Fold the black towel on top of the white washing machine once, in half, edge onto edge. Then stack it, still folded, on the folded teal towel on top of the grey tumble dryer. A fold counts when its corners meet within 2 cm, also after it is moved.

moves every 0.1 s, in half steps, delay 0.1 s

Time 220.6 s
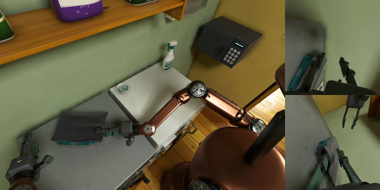C553 R454689324403522498478403505033e586652378 L386663298454543578488410542060e492656210

R534504501500500500507 L533474430498494489503
R539500498 L533474430498494489500
R546496497500502500508e514482515 L533474430498496489500
R549490494501500497500e517466511 L533474430496496491500
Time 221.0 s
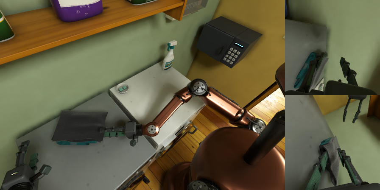C553 R459690324403522498478403505043e588652381 L391659288454546575482412543064e498649203

R550482489501500494510 L535474429496496491505
R549472480500500488500 L533476430496496491500
R550464474499500484509 L531476434496496491500
R547462469500500481500 L526480445497496492500
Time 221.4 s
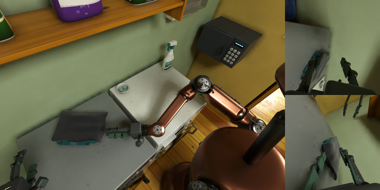C553 R467688322403525498475403505057e591646383 L395656277454550574476413544069e505643197

R542464473501500483500 L522484457497496492500
R530474480501500487500 L514490474
hold
R507494496
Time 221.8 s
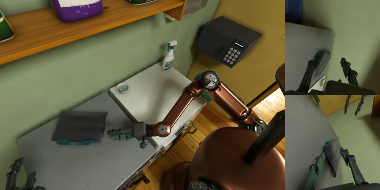C553 R473683318406533498467406505061e594634380 L398653270455552572472415544069e509639195

hold
hold
hold
R509486499499498496500
R517472496500498493500
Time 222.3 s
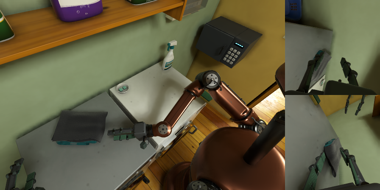C553 R473682318406534498466406505061e595632379 L398653270455553572472415545069e510638195

R531450492500498486500e537420476
R542436487501500483500e550396463
R547426484500498478500
R551420483501500476500
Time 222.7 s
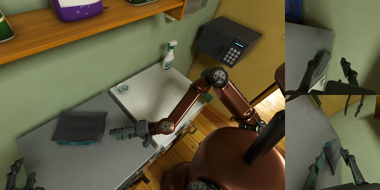C553 R477675317409540497460409504061e599624377 L398653270455553572472415545069e510639195

R552418485501498476500
R552418485501500476500e565406450
R545430485501500480500e551440472 Le498504497
R537446488501500483500e532468491
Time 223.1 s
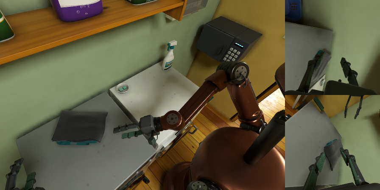C553 R485663314414551497449414504061e609606369 L398653270455553572472415544069e510639195

R523468492
R512482497
hold
hold
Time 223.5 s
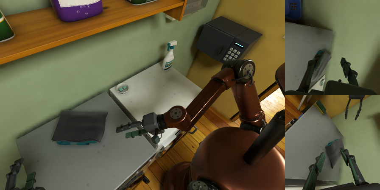C553 R488658313417556496444418503061e613602368 L398653270455553572472415545069e509639195

hold
hold
hold
hold
